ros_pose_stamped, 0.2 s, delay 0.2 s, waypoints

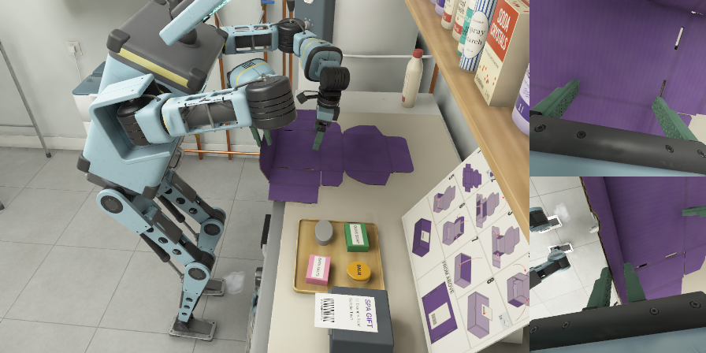R 329 -27 935, 26 -1 -97, 97 -2 26, 20. L 490 79 895, -20 2 -98, 2 100 1, 110. Base. Camera 473 -1098 1631, -11 79 -61, 99 11 -3
right_pose: {position: {x: 0.3293, y: -0.0267, z: 0.9345}, orientation: {x: 0.707, y: 0.695, z: 0.091, w: 0.094}}
right_gripper: {position: 0.0202}
left_pose: {position: {x: 0.4902, y: 0.0794, z: 0.8946}, orientation: {x: -0.009, y: -0.995, z: -0.007, w: 0.101}}
left_gripper: {position: 0.1100}
base: {forward: 0.0000, left: 0.0000, turn_left: 0.000}

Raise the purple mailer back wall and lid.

right_pose: {position: {x: 0.3599, y: -0.0897, z: 0.9699}, orientation: {x: 0.753, y: 0.647, z: 0.116, w: -0.026}}
right_gripper: {position: 0.0429}
left_pose: {position: {x: 0.4808, y: 0.0734, z: 0.8972}, orientation: {x: -0.008, y: -0.995, z: -0.011, w: 0.103}}
base: {forward: -0.0001, left: -0.0001, turn_left: 0.000}
